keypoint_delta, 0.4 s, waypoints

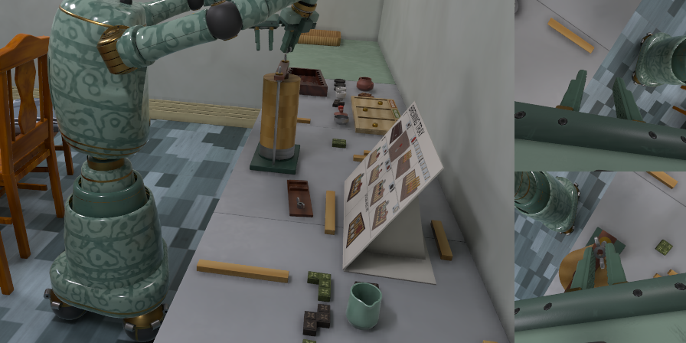R 103 275 1419, -24 92 30, 80 2 60, 16. L 44 352 1804, 7 92 -37, -98 -1 -21, 38. Base. Camera 618, 2 44 90, 100 -4 0

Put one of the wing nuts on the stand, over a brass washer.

R500505510512500509487499490 L500500500496499499504499501 B500500500
